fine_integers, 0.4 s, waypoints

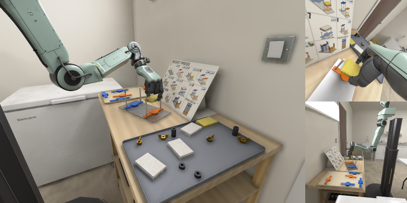R 556 65 111, 0 0 -100, 37 -93 0, 33, tips 19 20 149, 19 91 150, 8 54 76, -13 52 68. Base. Camera 247 -593 373, 39 84 -37, 90 -42 -2
55572,6512,11096,-30845,-5914,27,3337,1939,2000,14868,1941,9092,14986,795,5402,7557,-1337,5207,6760,0,0,0

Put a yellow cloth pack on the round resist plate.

55506,6515,4865,-30818,-6030,-68,1808,2049,4147,14469,2241,6890,14586,794,5405,7550,-1336,5215,6762,1,0,7
